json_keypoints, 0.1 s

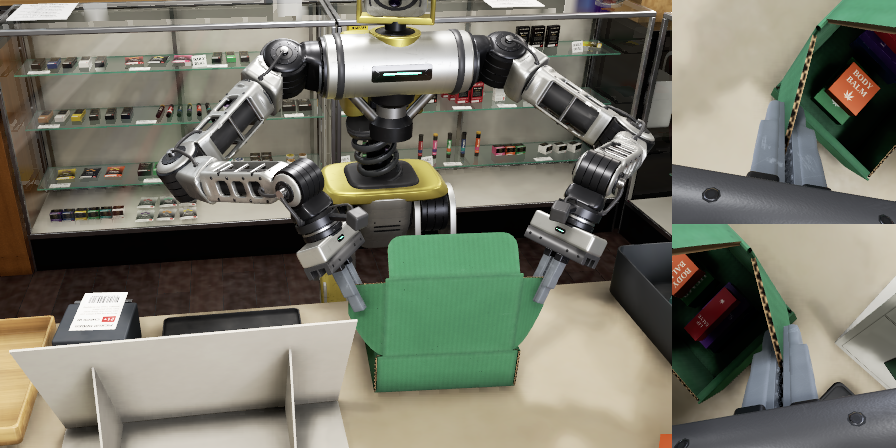R 524 -156 164, 30 40 -86, 80 -59 0, 2. L 546 127 164, 24 -44 -86, -88 -47 0, 2. Base. Camera 1477 -344 818, -87 14 -47, 15 99 0
{"right": {"points": [487.8, -204.3, 267.6, 515.3, -149.3, 164.0, 533.1, -162.5, 164.1]}, "left": {"points": [517.3, 180.4, 268.1, 536.2, 121.9, 164.4, 555.8, 132.4, 164.5]}, "base": [0.0, 0.0, 0.000]}

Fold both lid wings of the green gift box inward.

{"right": {"points": [475.6, -193.1, 267.6, 512.1, -143.8, 164.0, 526.2, -158.1, 164.0]}, "left": {"points": [504.1, 171.4, 268.1, 532.4, 117.0, 164.4, 548.4, 129.1, 164.4]}, "base": [-0.1, 0.0, 0.000]}
